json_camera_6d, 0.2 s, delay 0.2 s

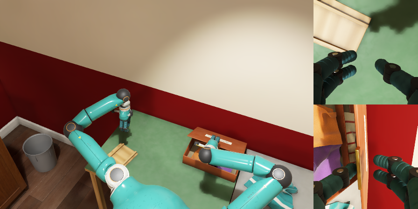R 300 206 1459, 34 -7 94, 24 -96 -16, 21, tips 0 -20 146, 12 18 146, -12 18 146. L -171 128 1601, 0 74 67, 27 -65 72, 25, tips 0 21 145, 12 -20 146, -12 -21 146. Base. Camera 1336, 0 -75 -66
{"right": {"position": [0.300, 0.206, 1.459], "rotation": [-0.909, -0.281, 0.309, 0.240, -0.957, -0.164], "gripper": 0.021, "thumb": [0.000, -0.020, 0.146], "index": [0.012, 0.018, 0.146], "middle": [-0.012, 0.018, 0.146]}, "left": {"position": [-0.171, 0.128, 1.601], "rotation": [-0.964, -0.175, 0.200, 0.266, -0.646, 0.716], "gripper": 0.025, "thumb": [0.000, 0.021, 0.145], "index": [0.012, -0.020, 0.146], "middle": [-0.012, -0.021, 0.146]}, "base": [0.000, 0.000, 0.000]}

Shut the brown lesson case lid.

{"right": {"position": [0.293, 0.240, 1.469], "rotation": [-0.909, -0.284, 0.306, 0.253, -0.958, -0.137], "gripper": 0.020, "thumb": [0.000, -0.019, 0.146], "index": [0.012, 0.018, 0.146], "middle": [-0.012, 0.017, 0.146]}, "left": {"position": [-0.171, 0.128, 1.601], "rotation": [-0.964, -0.175, 0.200, 0.266, -0.646, 0.716], "gripper": 0.025, "thumb": [0.000, 0.022, 0.145], "index": [0.012, -0.021, 0.146], "middle": [-0.012, -0.021, 0.146]}, "base": [0.000, 0.000, 0.000]}
